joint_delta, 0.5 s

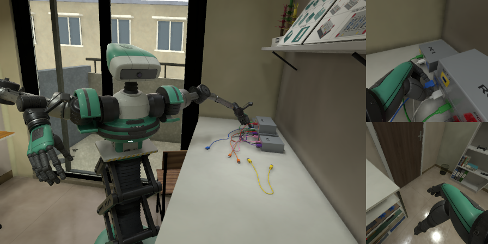R joints 62 117 -43 131 103 -47 53, 416 -336 215, 15 44 -88, 94 -34 -1, 96, tips 15 -12 123, 21 106 124, 4 106 125, -13 107 122, -28 104 102. L joints 81 118 -122 43 -72 21 -100, -53 958 34, 41 39 -82, 71 -71 2, 5, tips 17 -32 124, 16 -60 125, 7 -45 62, -10 -43 56, -22 -42 51. Torso joints 237. Base. Camera 1141 -395 568, -81 51 -29, 52 85 5

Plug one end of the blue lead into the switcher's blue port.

L485505506513496496513495t501493498i500508498m500500501r500500500l501500500 B500500500
